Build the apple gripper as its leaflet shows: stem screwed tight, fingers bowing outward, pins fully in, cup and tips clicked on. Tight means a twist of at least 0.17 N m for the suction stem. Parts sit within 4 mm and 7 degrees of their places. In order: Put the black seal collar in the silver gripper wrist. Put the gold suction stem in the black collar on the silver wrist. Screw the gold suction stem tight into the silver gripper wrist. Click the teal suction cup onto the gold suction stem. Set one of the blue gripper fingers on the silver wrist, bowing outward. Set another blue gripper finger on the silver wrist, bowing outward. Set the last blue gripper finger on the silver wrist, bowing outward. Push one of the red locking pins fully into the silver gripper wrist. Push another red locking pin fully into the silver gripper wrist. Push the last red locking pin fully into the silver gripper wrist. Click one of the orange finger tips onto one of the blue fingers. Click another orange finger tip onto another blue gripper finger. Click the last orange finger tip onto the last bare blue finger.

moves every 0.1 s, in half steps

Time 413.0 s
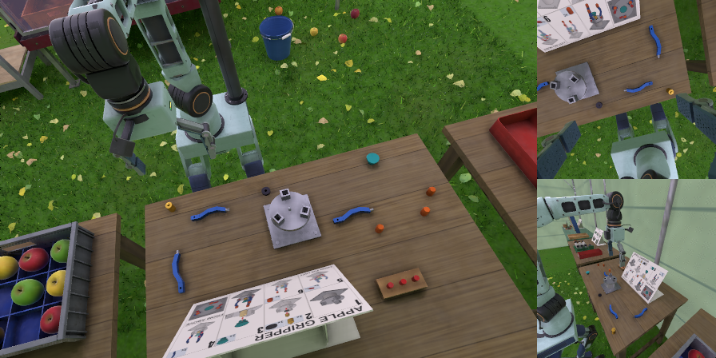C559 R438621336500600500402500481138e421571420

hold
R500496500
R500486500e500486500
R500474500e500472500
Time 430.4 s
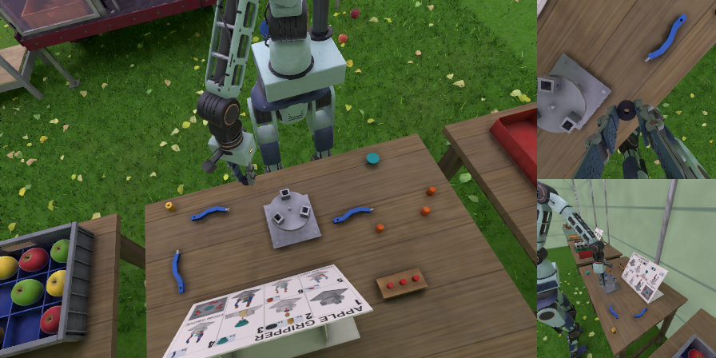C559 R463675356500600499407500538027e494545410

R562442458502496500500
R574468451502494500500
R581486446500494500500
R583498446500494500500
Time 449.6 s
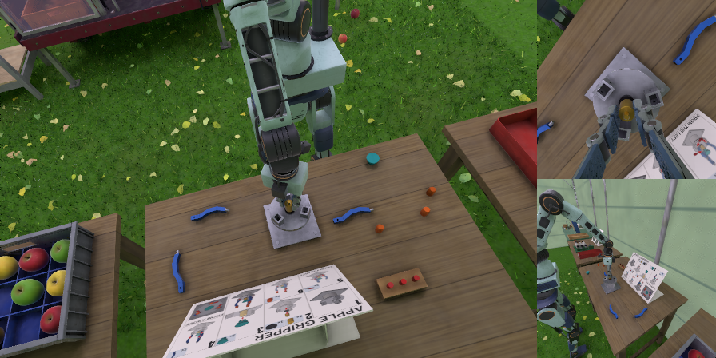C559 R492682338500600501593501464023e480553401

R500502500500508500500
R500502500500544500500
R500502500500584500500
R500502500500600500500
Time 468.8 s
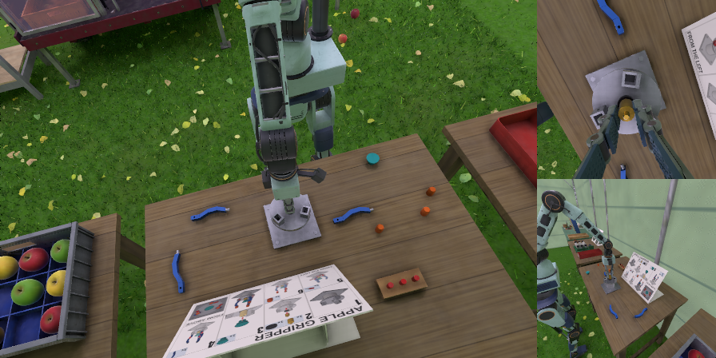C559 R492683338501600500510500400023e488552401

R500500502502604500500
R500500502502606500500
R500500502502604500500
R500500502502602500500
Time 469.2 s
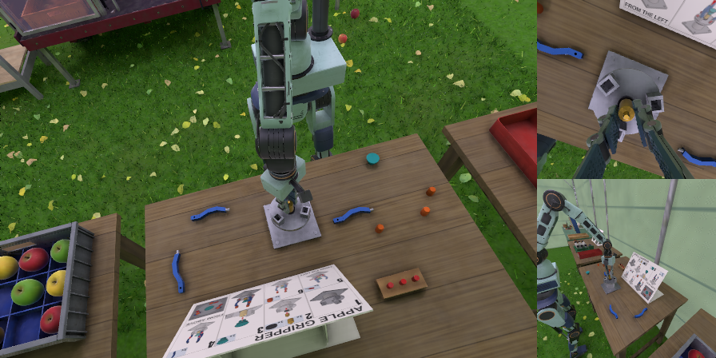C559 R492683338502600499436500423023e495551400

R500500500502604500500
R502500500502604500500
R500500500502606500500
R500500500502604500500e540504496
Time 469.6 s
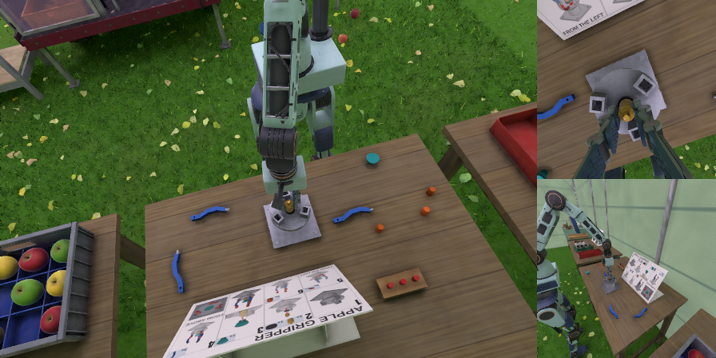C559 R492684338501600499400501491023e502552400

R500500500502604500500
R500500502500606500500
R500500502500604500500
R500500500500604500500
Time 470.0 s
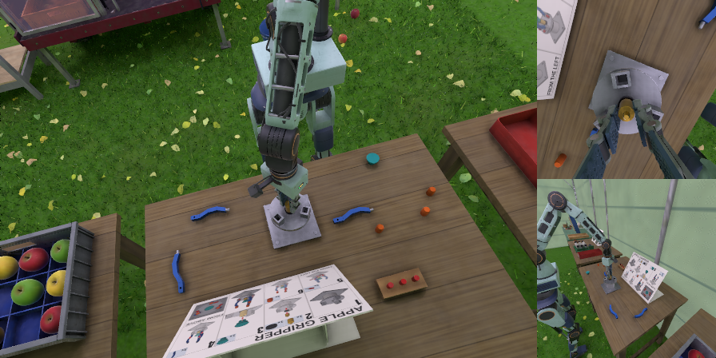C559 R492684338501600499430501571023e510553400

R500500500502602500500
R500500500502606500500
R502500500500606502500
R502500502500602502500
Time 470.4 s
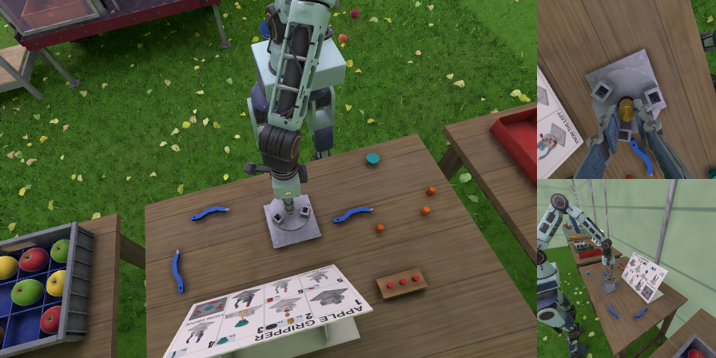C559 R492684338500600499491501600023e517555399

R500500500502604502500
R500500500502604500500
R500500500500604500500
R500498502500604500500
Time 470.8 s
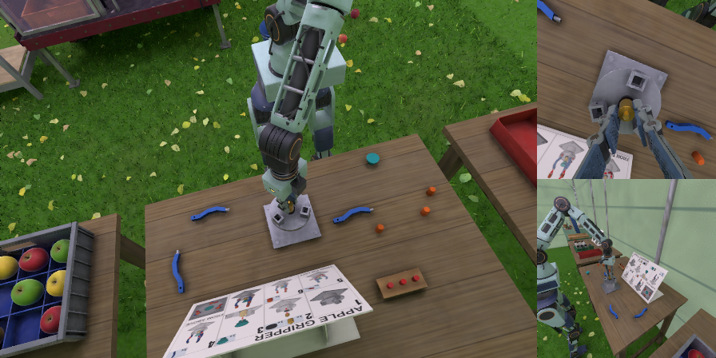C559 R492684338500600500571500570023e525558398

R502498502500604502500
R502498500500606502500
R502498500500604500500
R500498500500604500500
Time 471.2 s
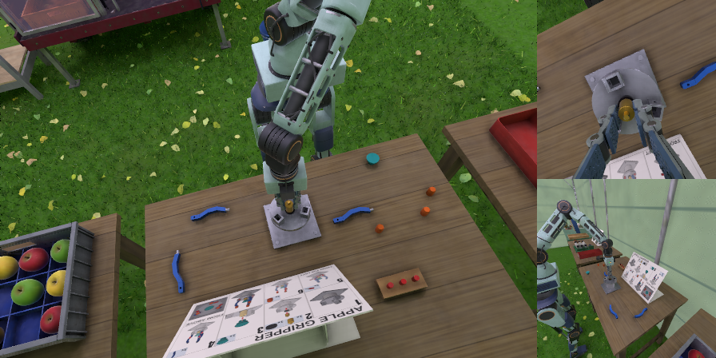C559 R492684338500600500600500498023e533563397

R502498500500596500500
R502498500500560500500e528520495
R502498500502522500500
hold
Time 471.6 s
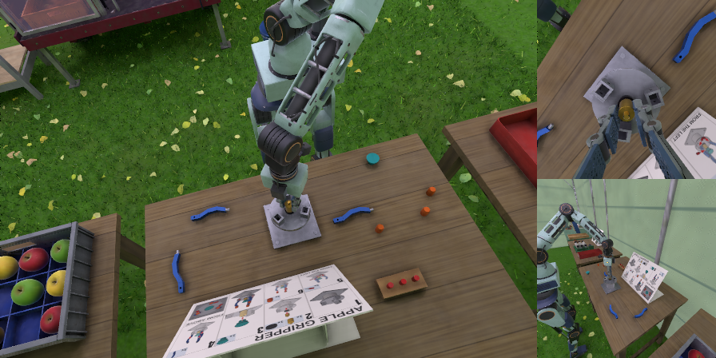C559 R492684338501600501592500462023e539567396

hold
R502498502500498500514
R502498502500498500512
hold
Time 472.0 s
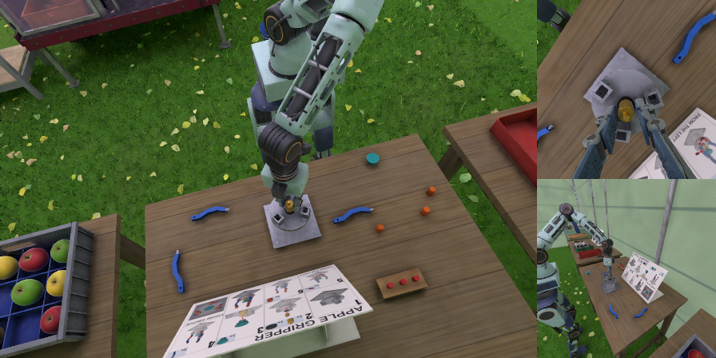C559 R493684338501600501592500462034e539567396

hold
R498502500500492500500
R498500500500456500500
R498500498500416500500
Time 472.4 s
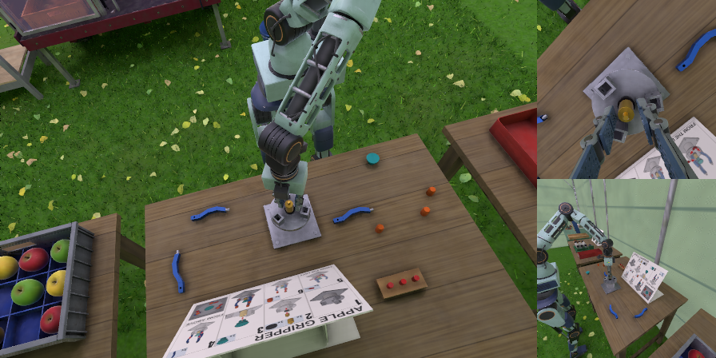C559 R493684338500600501597500475035e537566396

R498498498500398500500
R500500500498396500500
R500500500498394500500
R500500500500394500500
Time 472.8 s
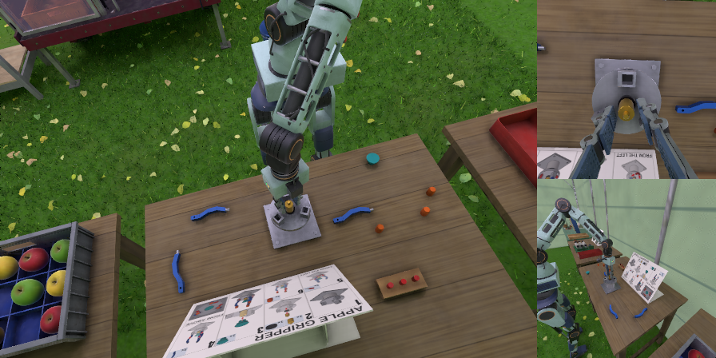C559 R492684338499600500581500559035e529560397

R500500500500396500500
R500500500500396500500
R498500500500396500500
R500500500500396500500
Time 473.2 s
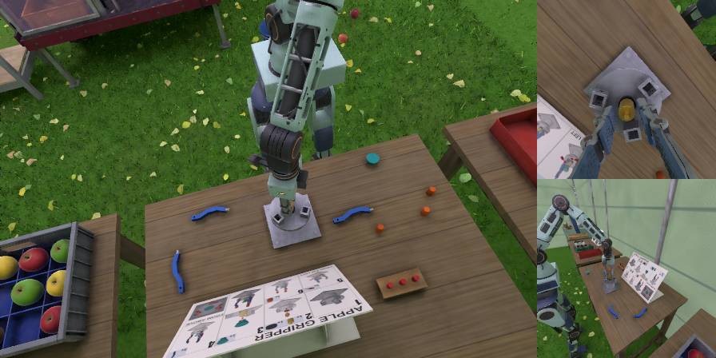C559 R492684338499600499515501599035e521556398

R500500500500394498500
R500498500500396498500
R498500500500398500500
R500500500500396500500
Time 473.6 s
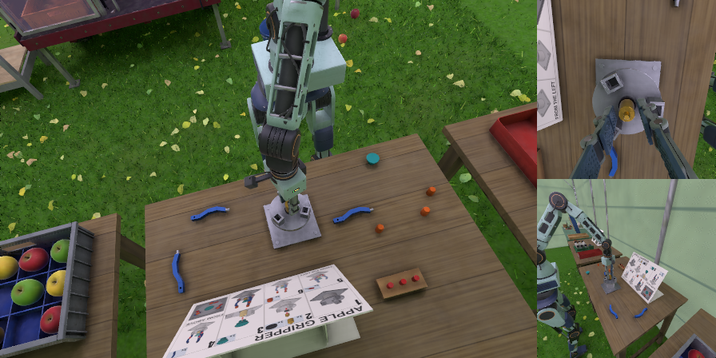C559 R492684338500600499440501580035e513553399

R500500500500394500500
R500500500500396500500
R500500500500396500500
R500500500500396498500
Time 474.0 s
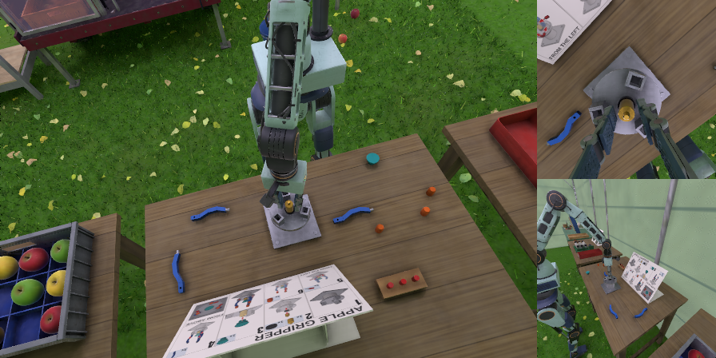C559 R492684338501600499401501513035e505552400

R500500500500396498500
R500500500500404500500
R500500500500440500500
R500500500500478500500
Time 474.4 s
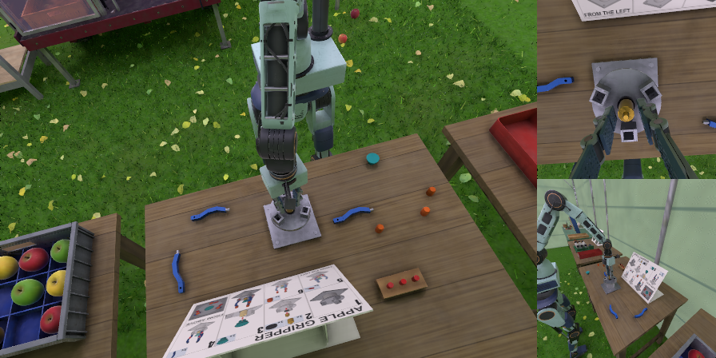C559 R492684338501600499409501460035e499552400

hold
hold
R500500500500502500465
hold
hold
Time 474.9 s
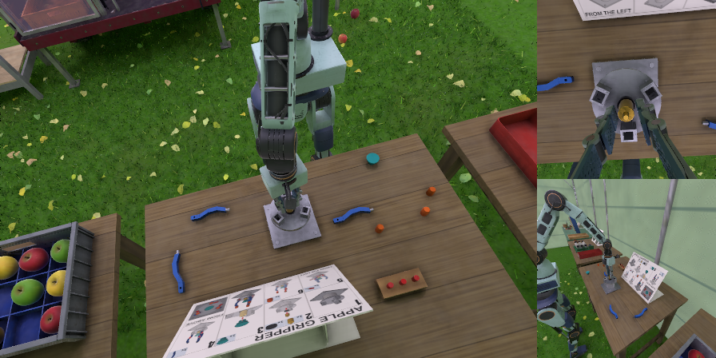C559 R492684338501600499409501459026e499552400

hold
hold
hold
R500500500500522500500
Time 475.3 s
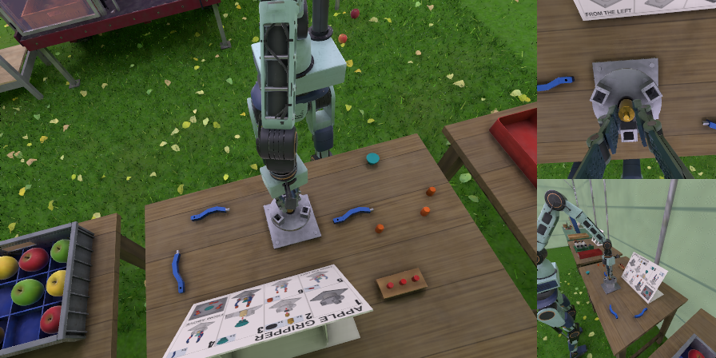C559 R492684338501600499409501459023e499552400

R500500500500564500500
R500500500500594500500e536504499
R500500500500602500500
R500500500502604500500
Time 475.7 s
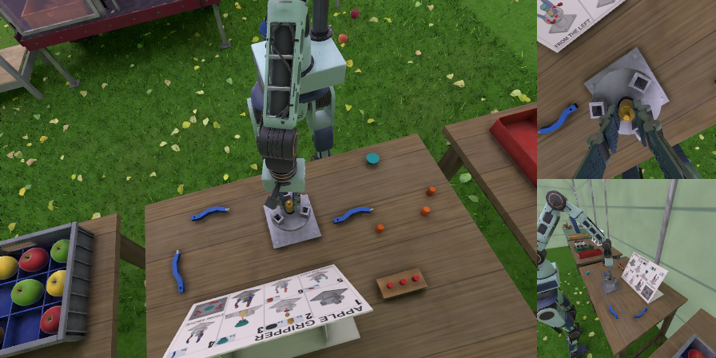C559 R492684338501600499402501518023e505552400

R500500500502604500500
R500500500500604502500
R500500500500602502500
R502500500500602502500
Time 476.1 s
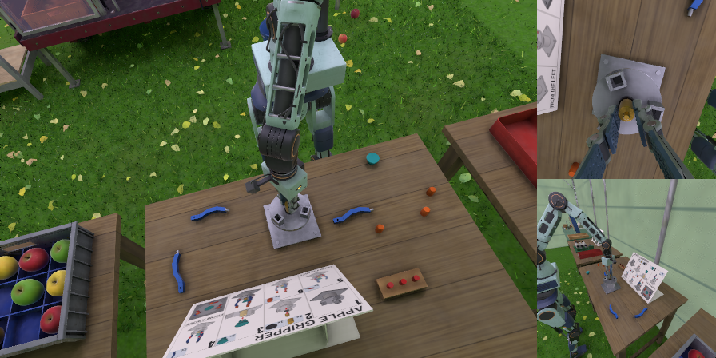C559 R492684338500600499443501582023e512553399

R502500500500602502500
R502500500500590500500
R502500500500572500500
R500500500502558500500
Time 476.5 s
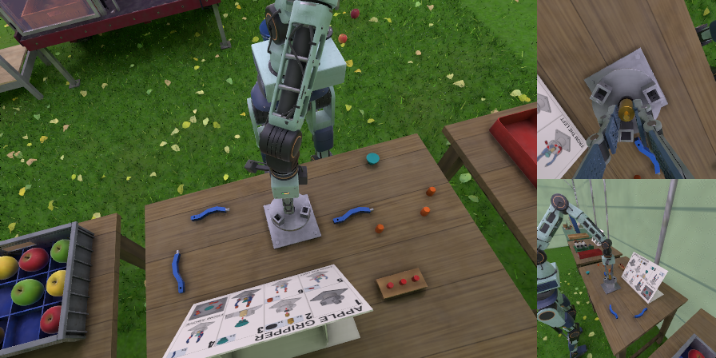C559 R492684338500600499500501600023e519555399

R500500500500554500500
R498500500500554500500
R500500500500556500500
R500500500500554502500
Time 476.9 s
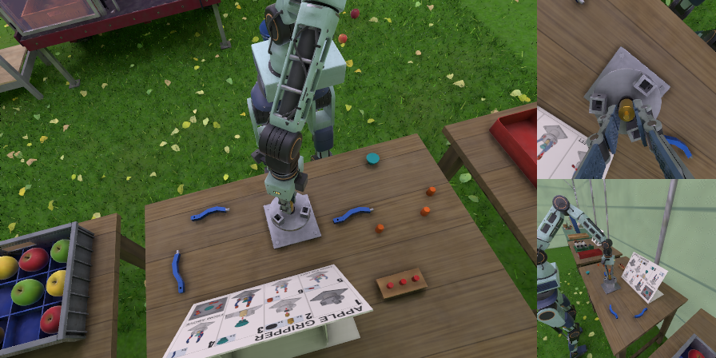C559 R492684338500600500545500589023e523557398

R500500500500554502500
R500500500500542500500
R500500500500522500500
hold
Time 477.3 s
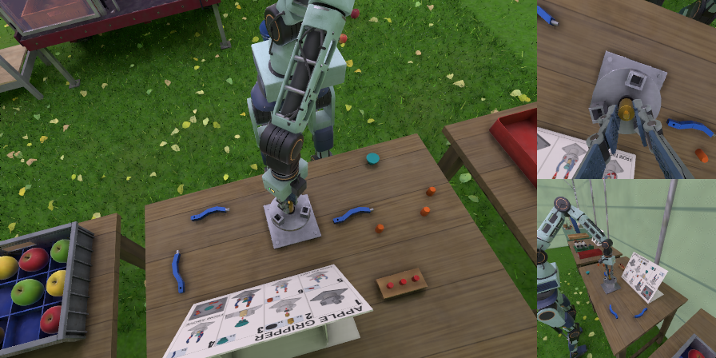C559 R493684338499600500568500573023e526559398

hold
R500500500500520500500
R500500500500540500500
R500500500500550500500
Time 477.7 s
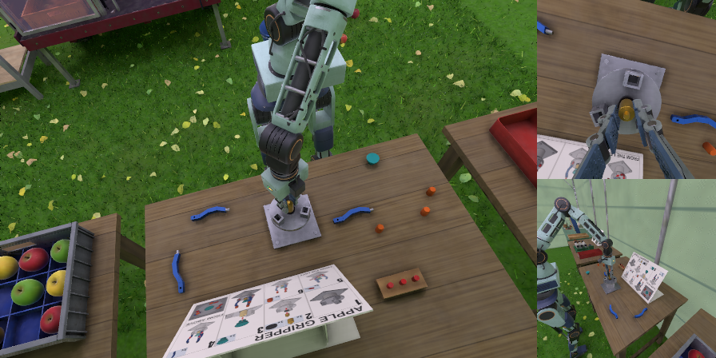C559 R492684338499600500578500563023e527559397

R500500498500548500500
R500500500500530500500
R500500500
hold
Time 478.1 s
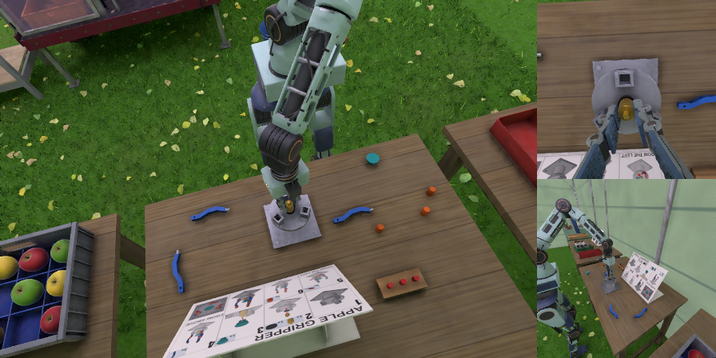C559 R493684338500600500590500544023e529561397

hold
R500500500500500500514
R500500500500500500511
hold
hold
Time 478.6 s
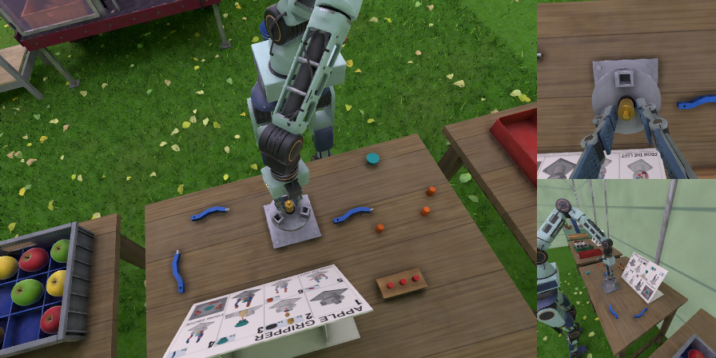C559 R493684338500600500590500544034e529561397

hold
hold
R500476500
R504454504500498502500
R526450518500488502500
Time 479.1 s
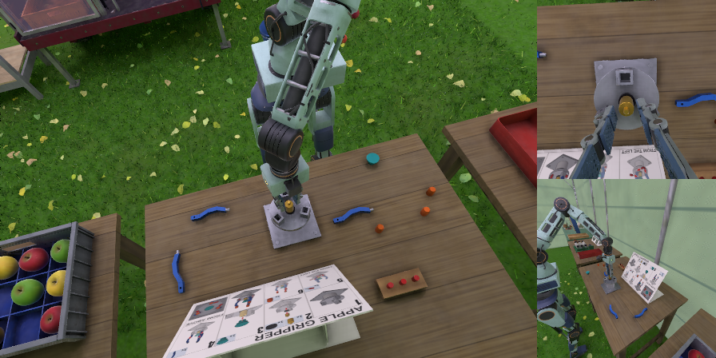C559 R493679338499600500590500544034e530558400

R551462533500474502504e519468556
R564480542500466504500
R571494547500464504504
R571500547500464504500
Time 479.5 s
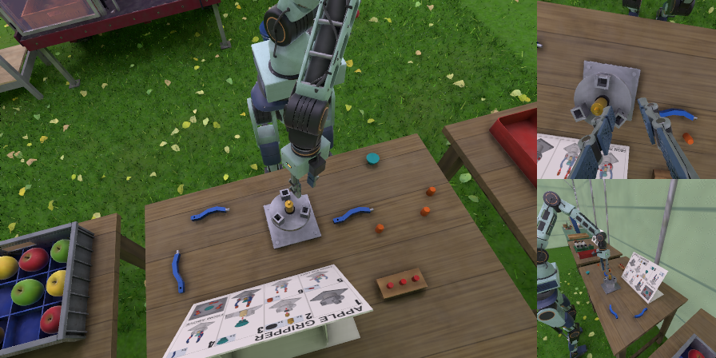C559 R506674347497600499577503563040e533551413

R571500549502464504506
R571500549502464504500
R571500549502462504507
R571500549502464502500
